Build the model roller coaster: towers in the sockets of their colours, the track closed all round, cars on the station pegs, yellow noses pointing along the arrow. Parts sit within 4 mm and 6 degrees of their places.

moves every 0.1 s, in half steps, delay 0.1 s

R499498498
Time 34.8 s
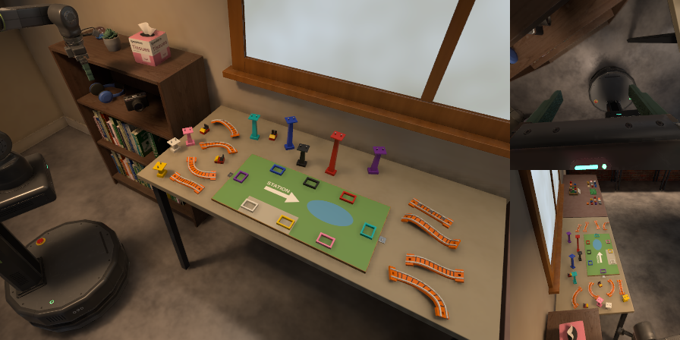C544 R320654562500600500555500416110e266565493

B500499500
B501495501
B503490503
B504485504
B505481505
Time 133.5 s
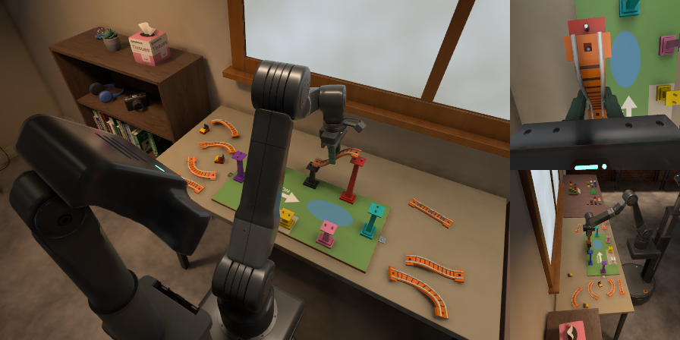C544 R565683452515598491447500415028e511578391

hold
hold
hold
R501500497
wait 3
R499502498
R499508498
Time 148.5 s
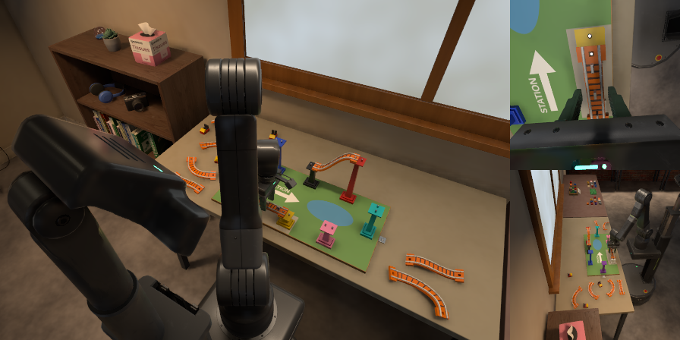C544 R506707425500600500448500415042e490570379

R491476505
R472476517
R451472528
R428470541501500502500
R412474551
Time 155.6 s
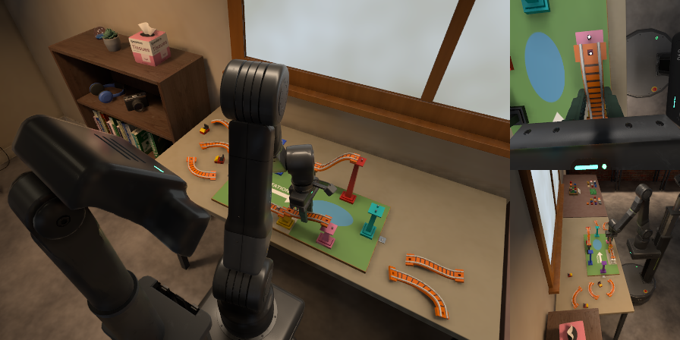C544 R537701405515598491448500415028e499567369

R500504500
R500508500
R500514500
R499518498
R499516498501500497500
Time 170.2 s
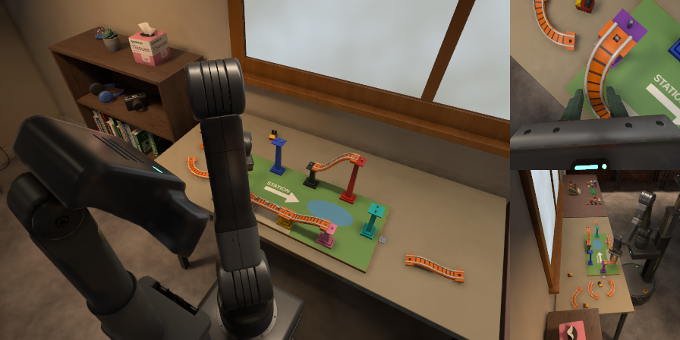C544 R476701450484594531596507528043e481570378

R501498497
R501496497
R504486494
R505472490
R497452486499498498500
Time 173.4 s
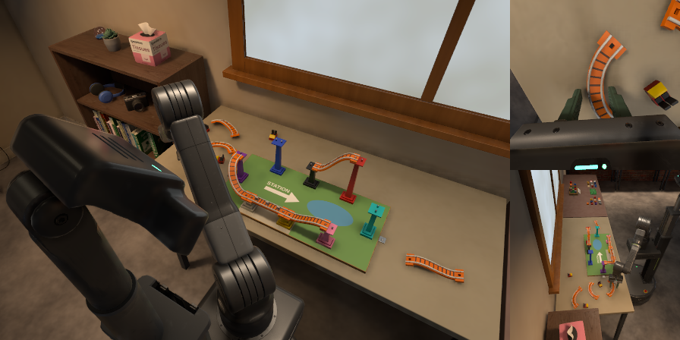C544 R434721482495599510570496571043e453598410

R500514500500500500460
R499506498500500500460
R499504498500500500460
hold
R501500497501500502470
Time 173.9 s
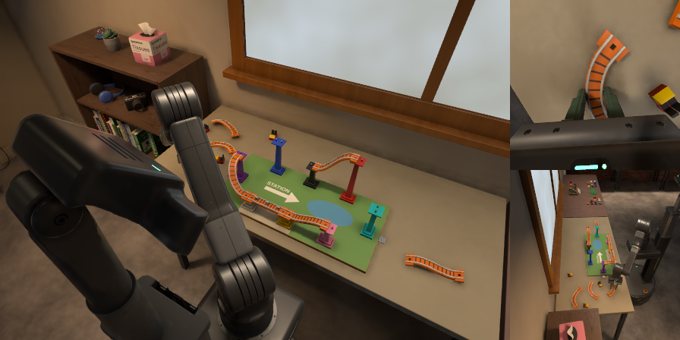C544 R434724482495599510570496571029e452601412

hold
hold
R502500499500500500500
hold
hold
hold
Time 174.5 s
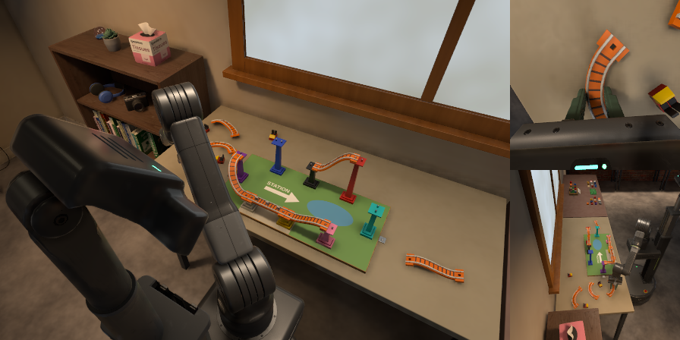C544 R434724482495599510570497571029e452601412

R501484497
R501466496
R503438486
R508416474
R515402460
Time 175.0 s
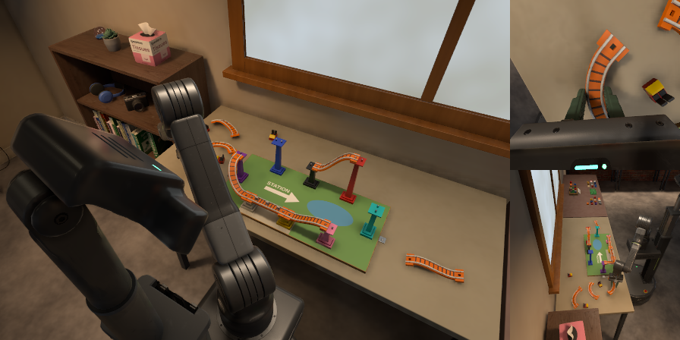C544 R435715481495599510570497571030e454596409

R522402449498498501500
R532406442497494499500
R544414439497492497500
R556424437495486498500
R568436435492482496500
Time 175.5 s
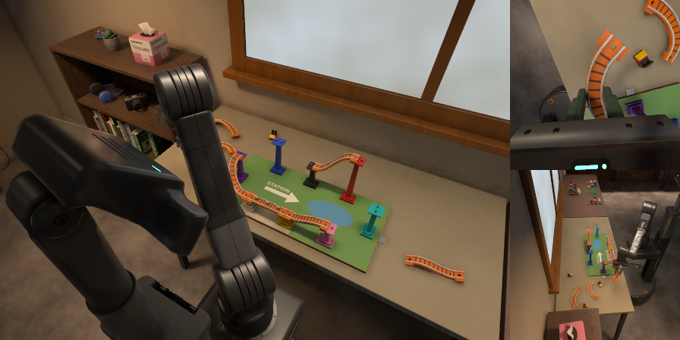C544 R443690466495600508567497575029e463579390

R579450437494480496500
R589462440494480496500
R597474444494480496500
R600482447494480496500
R602488448494480494500
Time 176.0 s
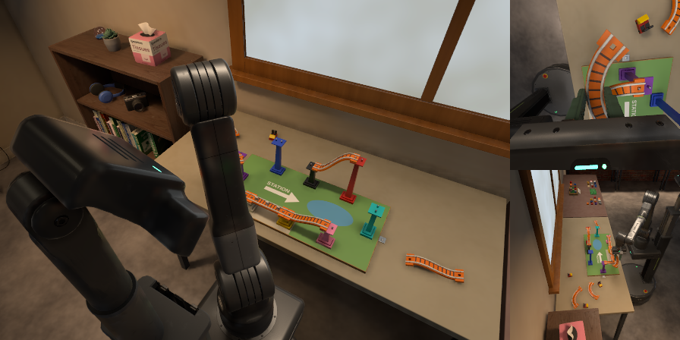C544 R463680452497600503553499585029e476569374

R604492447494478494500
R605494449494478494500
R605496449494480496500
R605496449496480495500
R604494447495480493500
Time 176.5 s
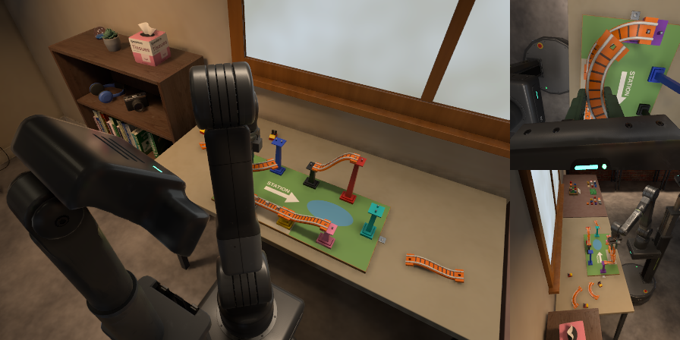C544 R494677437501600497534503594029e486565364

R602492448495480493500
R602490446495480493500
R601488444498478494500
R600490442497478492500
R600492441495480493500
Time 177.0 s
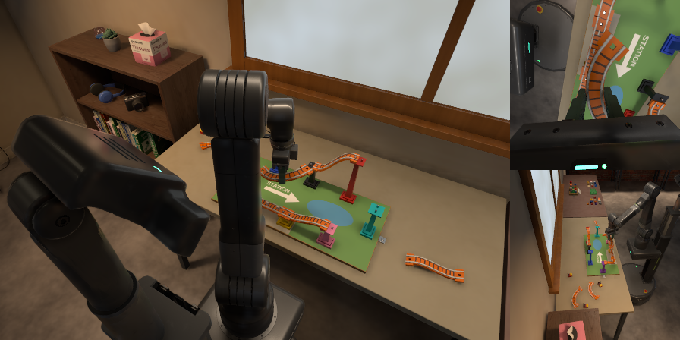C544 R521675422506600495515504599029e491564355

R600492442497480492500
R600496441497480492500
R598500441497480492500
R599510443497478492500
R599518443497478492500
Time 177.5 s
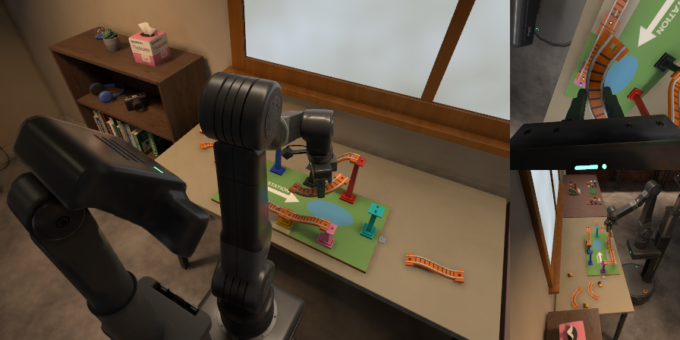C544 R547674406512599494497507600029e494563349

R597530444497480492500
R592542448500482494500
R579556459500488494500
R562564467499492496500
R537556480
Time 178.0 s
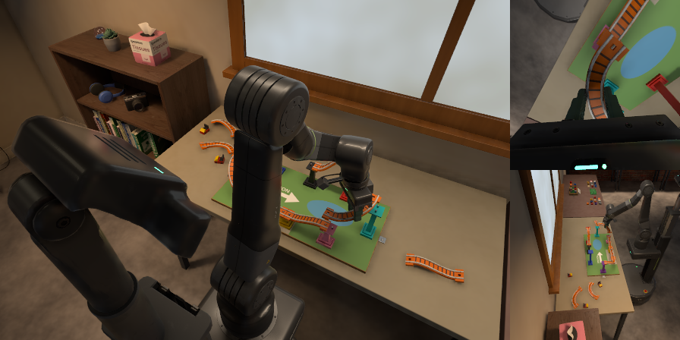C544 R570685392517598495482508598029e503564355

R516538492
R504518499
R500506500
hold
hold
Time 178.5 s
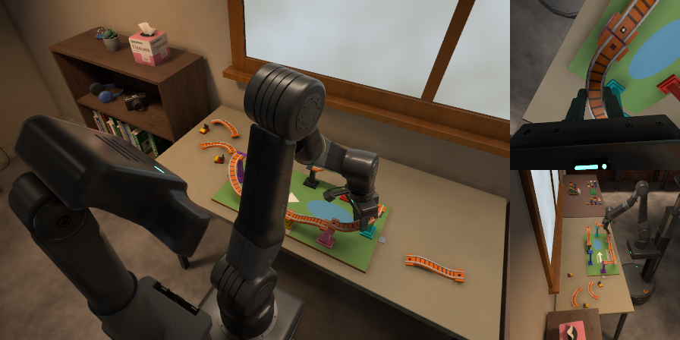C544 R574692390518598495481509598029e510567360

hold
hold
R498500501
R496500501
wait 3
R499504498501498497500
R499508498
R499514498499500498500
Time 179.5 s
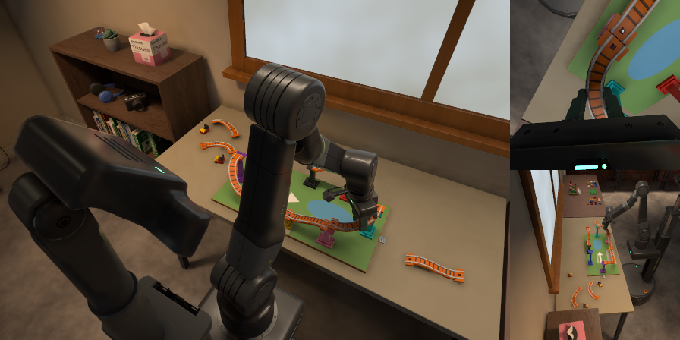C544 R573693390519598495480508598029e510567360

R500516500
R498516501
R497512499
R499512498
R499516498498500501500
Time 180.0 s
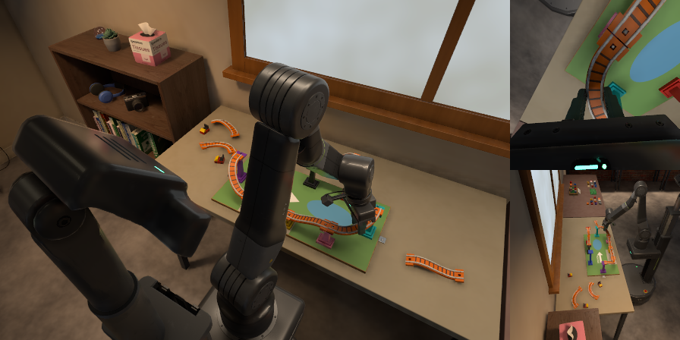C544 R573696390520598495480509598029e512568363

R499516498496500501500
R501516496494500500500
R501518496
hold
hold
R499508498496500499500
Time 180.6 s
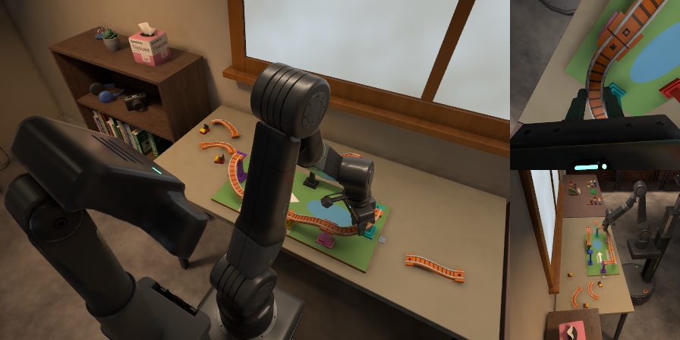C544 R574697390520598496480508598029e513568364

R499500498499500498514
hold
hold
hold
hold
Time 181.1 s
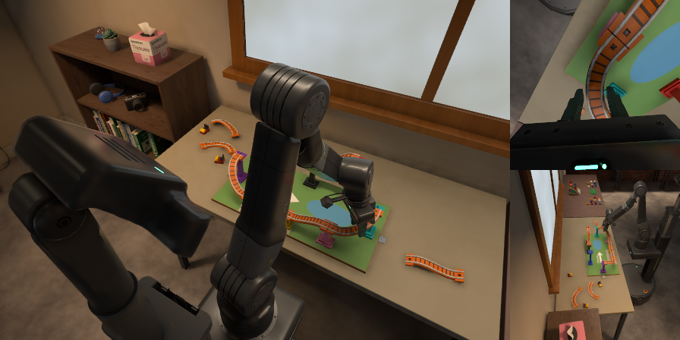C544 R573698390520598496480508598037e513568363

hold
R498496501
R496484499
R496470499
R502448495502504499500
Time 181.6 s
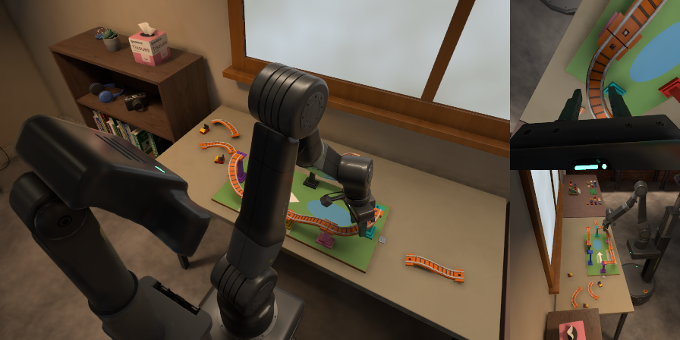C544 R573695390521598496480509598043e512567362

R517434489502508499500
R544438480503516497500
R571456472505524496500
R588488468505528496500
R595518468504528494500
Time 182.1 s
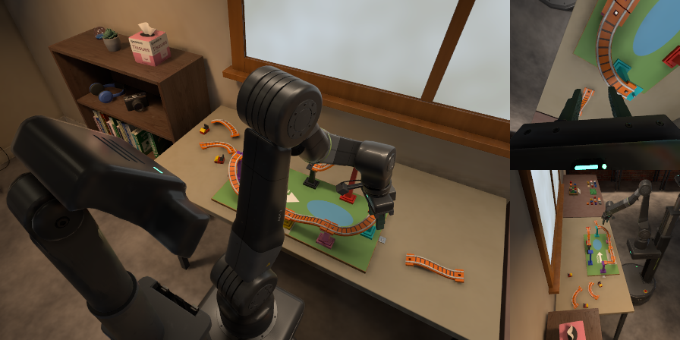C544 R585682385522597496494505600043e508565355

R594542472502528493500
R589554474502528493500
R585564476502530495500
R582566475502530495500
R581568477502528493500
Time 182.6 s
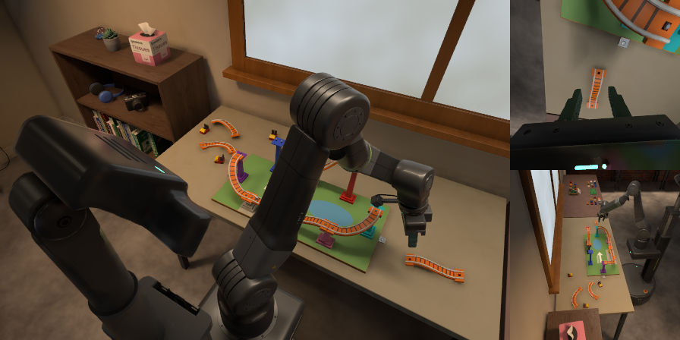C544 R609695378525597492522502598043e529573362

R577568478502528493500
R570562481502522495500
R560552485501516496500
R538538488
R517524494
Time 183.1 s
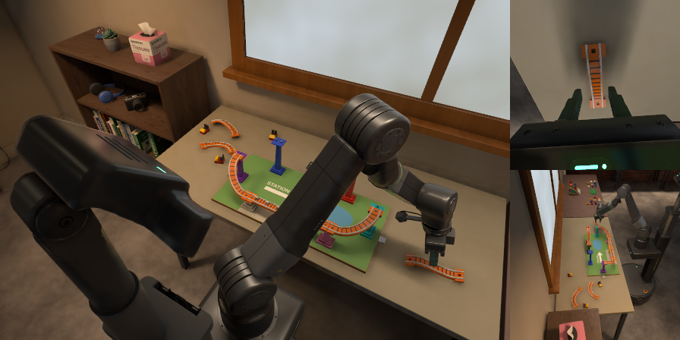C544 R629711373526596488541500591043e551586367

R504510499
R500502500
hold
hold
R497504499
R499510498
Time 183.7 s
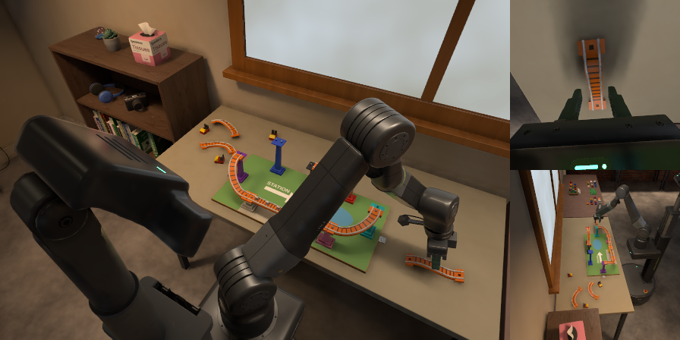C544 R630714372527596488541500591043e554589368

R503520497500502500500
R506528498
R508532497
R507532495
R505522496
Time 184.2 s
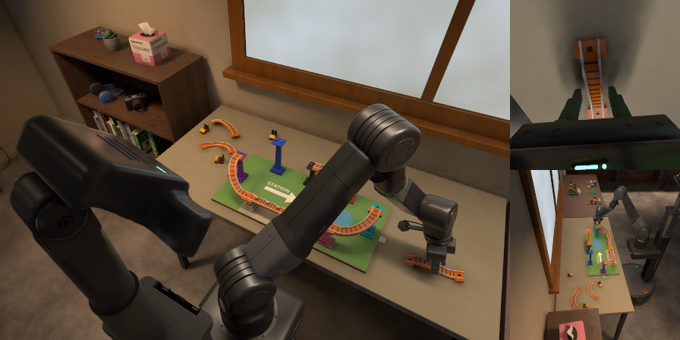C544 R632721372526596488542500591043e558593369

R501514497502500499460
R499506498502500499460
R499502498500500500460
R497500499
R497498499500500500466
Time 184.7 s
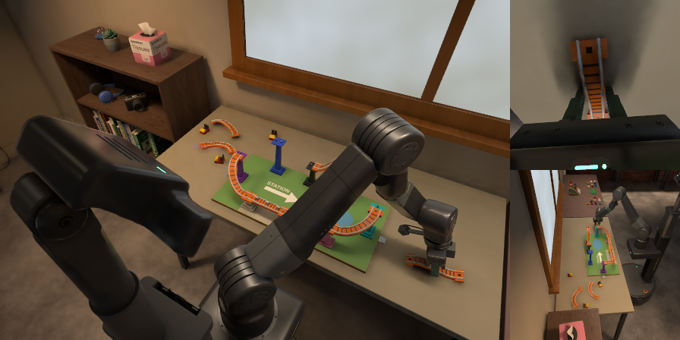C544 R633724371526596488542500591029e561596370

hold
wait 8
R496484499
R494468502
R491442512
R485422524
